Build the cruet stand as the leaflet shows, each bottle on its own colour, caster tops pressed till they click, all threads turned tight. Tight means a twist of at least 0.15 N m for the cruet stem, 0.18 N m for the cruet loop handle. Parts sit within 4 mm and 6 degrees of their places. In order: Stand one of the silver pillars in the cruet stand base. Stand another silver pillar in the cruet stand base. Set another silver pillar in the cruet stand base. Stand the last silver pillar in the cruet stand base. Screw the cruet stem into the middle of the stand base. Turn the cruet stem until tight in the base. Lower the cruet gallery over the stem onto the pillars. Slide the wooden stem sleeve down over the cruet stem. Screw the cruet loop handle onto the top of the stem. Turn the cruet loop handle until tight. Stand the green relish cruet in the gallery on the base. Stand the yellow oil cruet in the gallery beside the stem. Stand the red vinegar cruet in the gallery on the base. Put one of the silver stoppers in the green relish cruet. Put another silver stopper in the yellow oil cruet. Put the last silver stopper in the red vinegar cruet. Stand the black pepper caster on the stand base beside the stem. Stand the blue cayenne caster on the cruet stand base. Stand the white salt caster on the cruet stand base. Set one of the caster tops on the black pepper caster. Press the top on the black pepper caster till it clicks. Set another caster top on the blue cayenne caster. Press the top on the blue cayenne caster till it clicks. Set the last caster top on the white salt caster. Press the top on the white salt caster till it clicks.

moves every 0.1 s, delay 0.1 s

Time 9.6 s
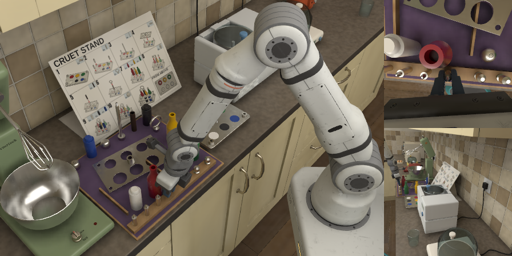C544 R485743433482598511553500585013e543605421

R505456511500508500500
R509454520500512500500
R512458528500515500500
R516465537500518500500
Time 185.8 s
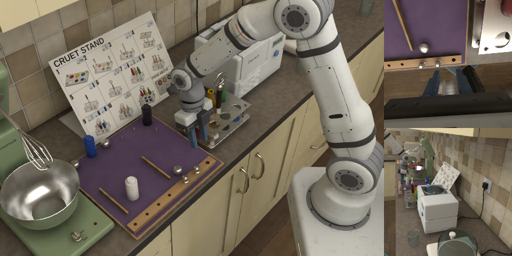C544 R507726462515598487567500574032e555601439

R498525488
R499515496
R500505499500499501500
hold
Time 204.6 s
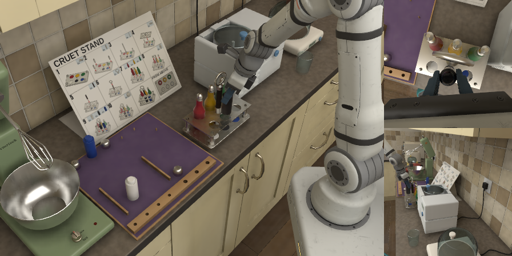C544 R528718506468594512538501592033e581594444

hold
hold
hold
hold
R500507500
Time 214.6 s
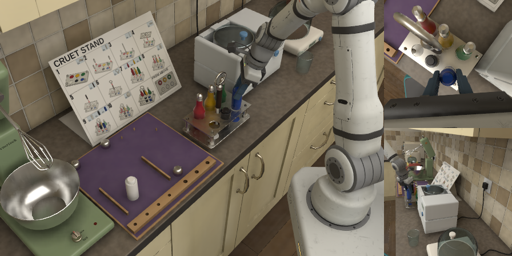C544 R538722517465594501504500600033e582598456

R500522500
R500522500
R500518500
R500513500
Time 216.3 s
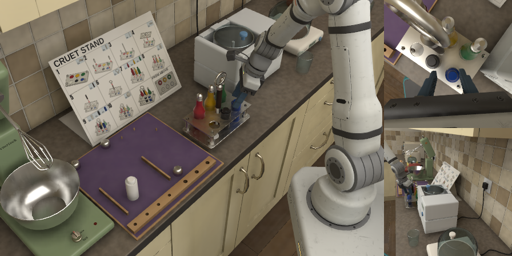C544 R536726513465594502506500600046e581600459

R485494447500507499500
R478499448499508498500
R469500454499509498500
R460501458499511498500
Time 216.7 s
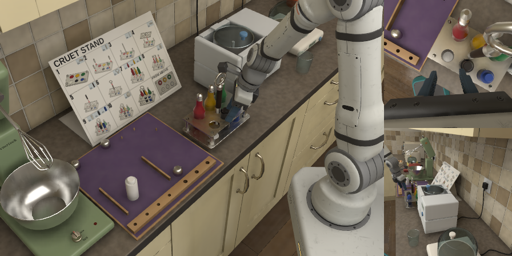C544 R529723492468595505516500599046e580594443

R454500460499512498500
R451500461499513498500
R450500463499513498500
R449500464499513498500
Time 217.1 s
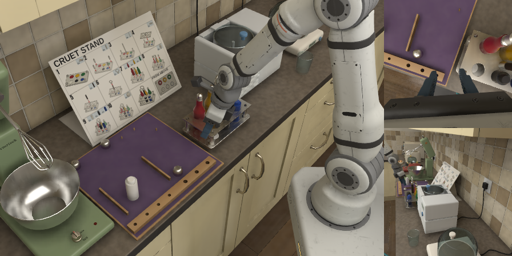C544 R510723474472596510533500594046e573593435

R448500463499514498500
R447500463499514498500
R447500463498513498500
R447500463498512498500
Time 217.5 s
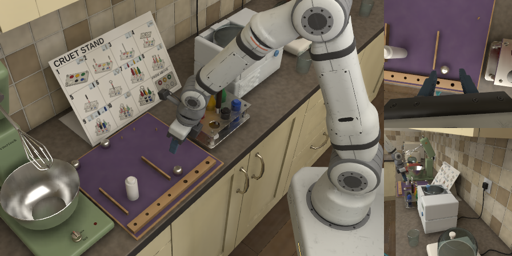C544 R488723458478597513551500586046e561596430

R448500462498512498500
R451501462499511499500
R455502463499509500500
R466505470499506500500
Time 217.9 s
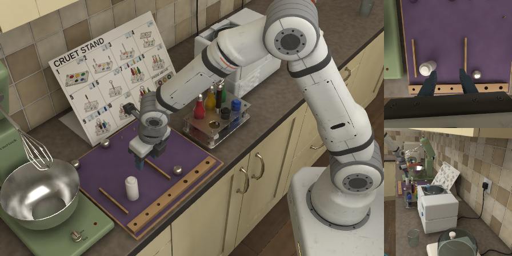C544 R467724442483597515564499577046e547603424

R478508479499503500500
R489506490
hold
R500500500
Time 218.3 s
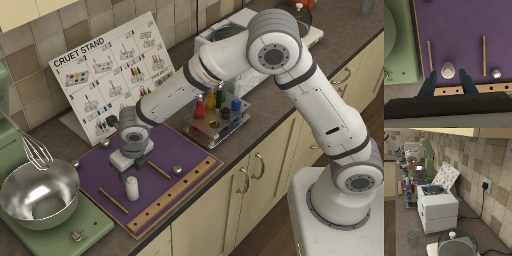C544 R459726434484598515567500574046e539608420

hold
hold
R500506500
R501513500499501500500
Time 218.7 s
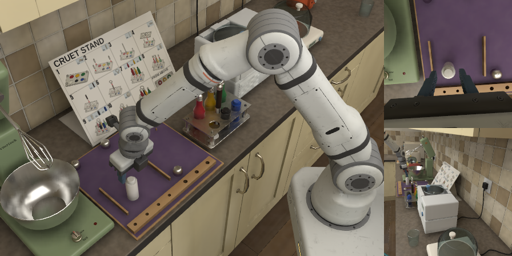C544 R459726434484598514567500574046e539608420

R501519500
R500520501
R500517500
R500512500
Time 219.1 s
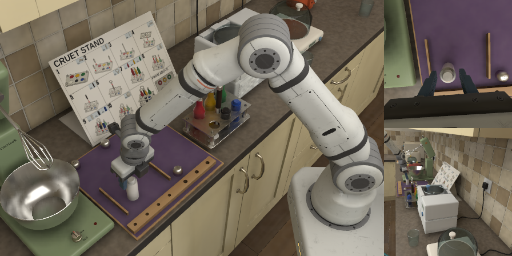C544 R459734434484598514568501574046e535611420

R500507500
hold
hold
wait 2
R500499500500500500481
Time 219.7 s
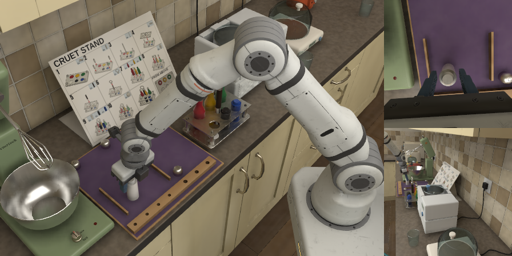C544 R459737434484598514568501574046e533613420

hold
hold
hold
hold
hold
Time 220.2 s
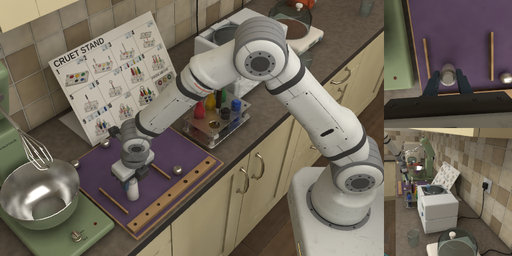C544 R459737434484598514568501574033e533612420

R501499500500500500493
R504493504500500500504
R509484509
R522480521500501500500
R535481533500502500500
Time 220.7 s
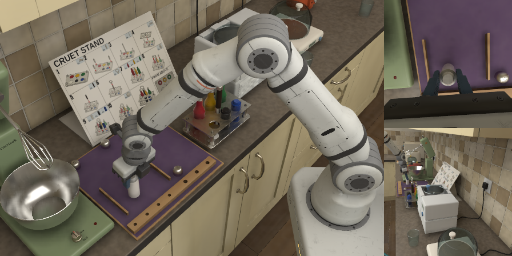C544 R460734436484598514568501574033e536610421

R543484542500503500500
R546485546500504500500
R547485546500505499500
R548485546500505499500
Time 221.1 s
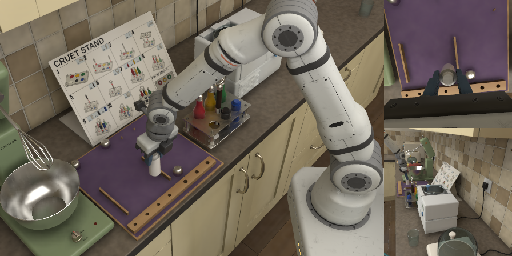C544 R477727452484598514570501571033e549602428

R548485547500504499500
R548485547501505500500
R547485547501505500500
R547485546500504499500
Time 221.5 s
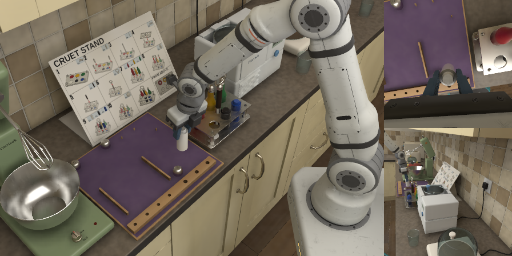C544 R496720472485598515575501566033e563596433

R545488545500503499500
R541494541501503499500
R530504530
R517511518500502500500
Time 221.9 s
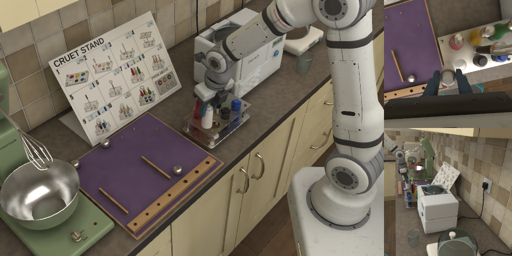C544 R515716491486598516578501562033e573594437

R507511509500501500500
hold
hold
hold
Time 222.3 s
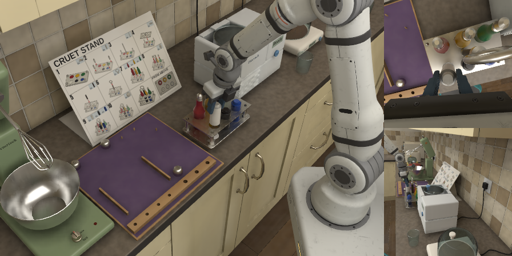C544 R520719496487598516579501561033e573595441

R500507500
R500516500501500500500
R500522500
R499523500
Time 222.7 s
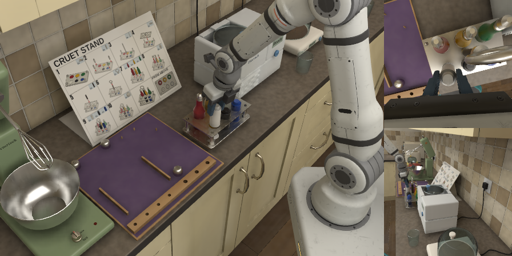C544 R520722496487598517579500561033e572596442

R500522500
R500520500
R501515500
R500510500
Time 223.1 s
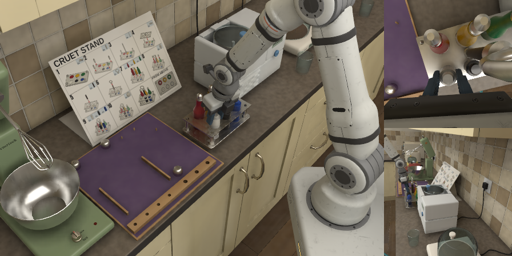C544 R520732496487598517579500561033e566599447

hold
hold
hold
R500500500500500500510
hold
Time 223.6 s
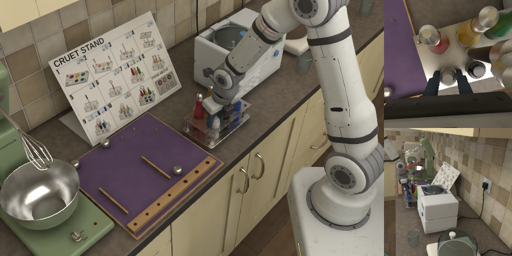C544 R520735496487598517579500561033e565600449

hold
hold
hold
hold
R501493500
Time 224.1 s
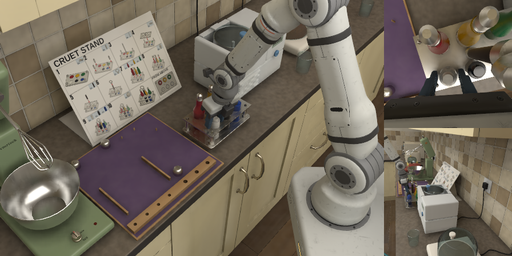C544 R519735496487598517579500561043e565600449

R501481500
R495473493500503500500
R487473482501508501500
R478484471502513501500
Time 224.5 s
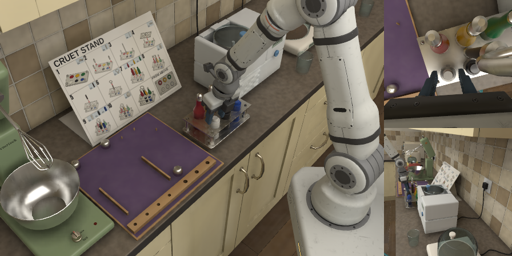C544 R519728495487598517580500560043e568597445

R473501464503518501500
R470514462504521502500
R470518462504523502500
R471518462504524502500
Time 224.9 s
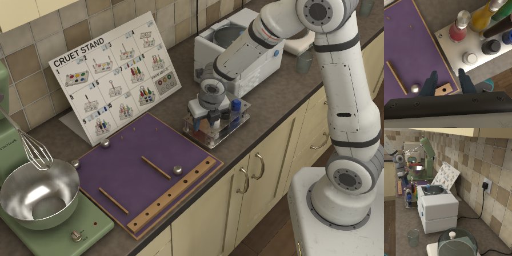C544 R509727481490596524592499539043e564597436

R470519460505524502500
R468521459505523502500
R473521466503518501500
R482519476502512501500
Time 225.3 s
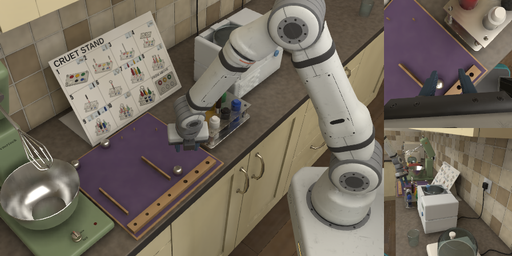C544 R496735464498594533600500507043e548603429

R492512488
R498505496500502501500
hold
hold
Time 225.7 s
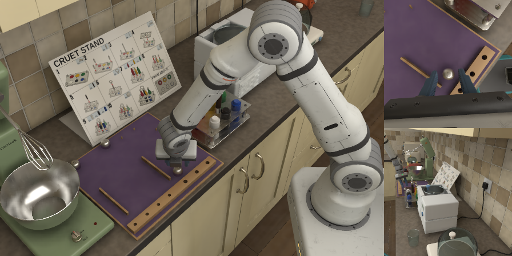C544 R491740457501594535600500496043e541607426

R500505500499500500500
R500512499
R500516500
R500516500
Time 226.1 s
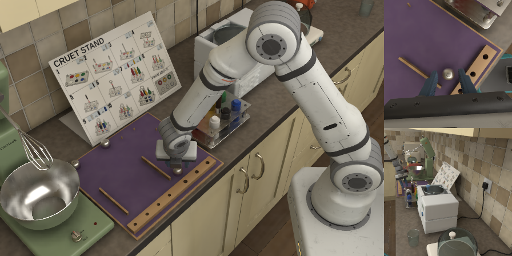C544 R491743457501594534600501496043e539608427

R501513500
R501510500
R500505500
hold
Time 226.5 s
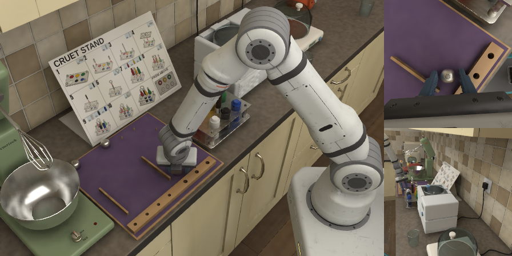C544 R492748457501594534600500496043e535612428

R500500500
hold
R500500500500500500476
hold
hold
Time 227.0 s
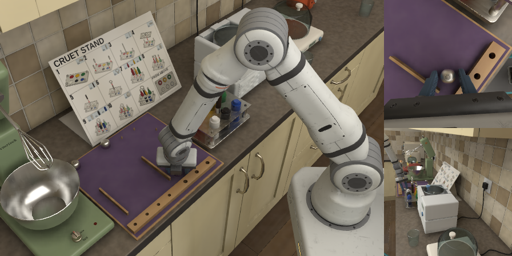C544 R491749457501594534600501496038e535612428

hold
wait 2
R501498500
R503491503500497500500
R508483507500494500500
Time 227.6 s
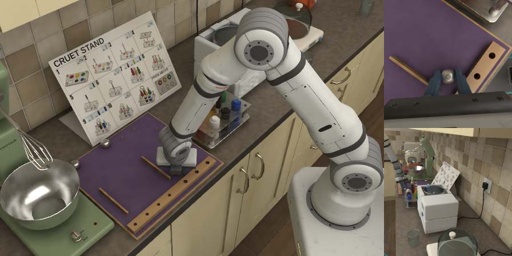C544 R492749457501594534600501496029e535612428

R519478515500487500500
R529477522500480499500
R534479524500476499500
R535481522500474500500
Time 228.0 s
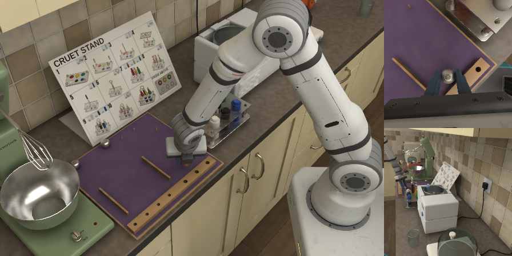C544 R498741463495594534599500514029e546604430

R534483519500473500500
R531485518500474500500
R524488515500479499500
R517491511500485499500
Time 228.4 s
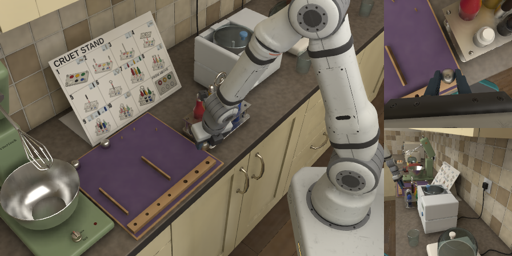C544 R512733472482594529587501550029e563597434

R513493509500487499500
R512493509500487500500
R511493509500488500500
R510494509500490500500
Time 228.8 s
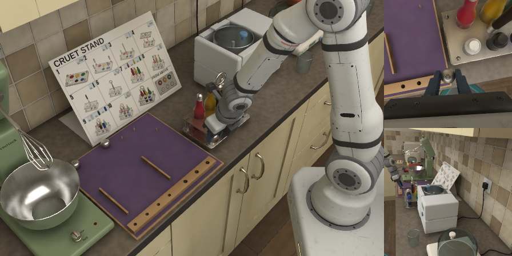C544 R519730477477594525574500567029e570594435

R508495509500491499500
R508494509500490499500
R508494509500490500500
R508494509500490500500
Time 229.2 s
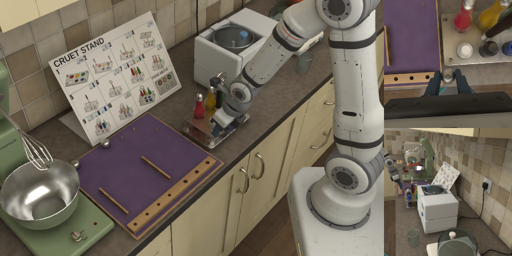C544 R522728481474594522564500576029e575593436

R507492517500487500500
R506489527500482500500
R507488536500480500500
R507489543500479500500
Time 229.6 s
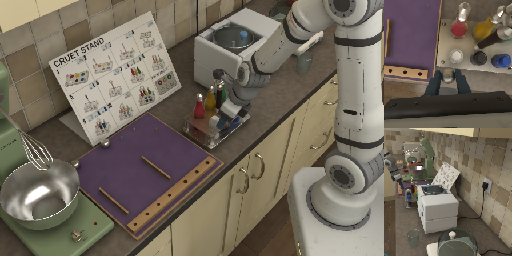C544 R525724488470594517549500587029e578593438

R506492544500481500500
R505502533500486500500
R504510519500492500500
R502508507
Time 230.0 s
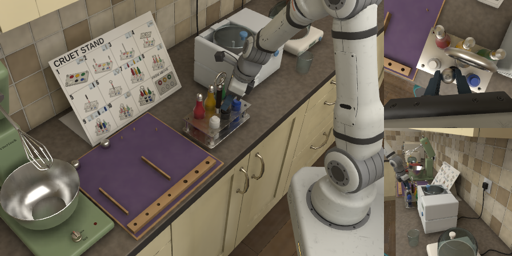C544 R528721505467594508525501597029e579595448

R501502502501499500500
hold
hold
R500506500
